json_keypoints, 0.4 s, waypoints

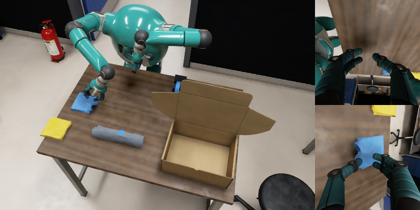R 572 -91 89, 9 -49 -87, -4 -87 49, 24, tips 0 -21 146, 12 20 146, -12 20 147. L 377 106 174, -4 -20 -98, 100 -1 -4, 23, tips 0 21 146, 12 -20 147, -12 -19 147. Base. Camera 1321 470 1184, -58 -15 -80, -25 97 1
{"right": {"points": [560.7, -32.1, 192.5, 572.4, -71.9, 77.7, 570.8, -110.3, 99.4], "thumb": [0.0, -21.2, 145.8], "index": [11.5, 20.2, 146.3], "middle": [-11.5, 19.8, 146.7]}, "left": {"points": [381.8, 130.3, 291.2, 398.5, 106.1, 172.8, 355.6, 106.7, 174.5], "thumb": [0.0, 20.5, 145.8], "index": [11.5, -19.7, 147.1], "middle": [-11.5, -19.1, 146.5]}, "base": [0.0, 0.0, 0.000]}

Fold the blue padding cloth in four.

{"right": {"points": [574.9, -101.9, 191.7, 580.9, -104.4, 69.9, 580.8, -147.4, 78.6], "thumb": [0.0, -20.9, 145.7], "index": [11.5, 20.8, 146.6], "middle": [-11.5, 19.7, 146.7]}, "left": {"points": [381.8, 130.2, 290.9, 398.4, 106.1, 172.6, 355.6, 106.6, 174.2], "thumb": [0.0, 21.3, 145.5], "index": [11.5, -19.4, 147.0], "middle": [-11.5, -19.0, 146.5]}}
